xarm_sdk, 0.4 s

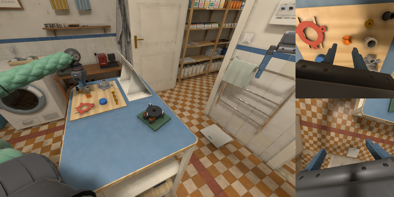R 598 -187 1215, 0 0 -100, 24 97 0, 110. L 589 767 958, 0 -1 -100, 82 57 -1, 42. Base. Head 26 36. Camera 138 42 1372, 73 35 -59, 44 -90 0
right.set_servo_cartesian([597.7, -187.3, 1215.0, -179.8, -0.1, 166.0])
right.set_gripper_position(850)
left.set_servo_cartesian([588.7, 767.1, 958.1, -179.5, 0.3, 124.5])
left.set_gripper_position(327)
base.move(0.0, 0.0, 0.0)
head.move(25.9, 35.6)

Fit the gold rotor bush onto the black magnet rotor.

right.set_servo_cartesian([597.8, -187.5, 1214.9, -179.8, -0.2, 166.0])
left.set_servo_cartesian([602.4, 861.5, 920.2, -180.0, 0.0, 123.0])
base.move(-0.1, 0.0, 0.0)
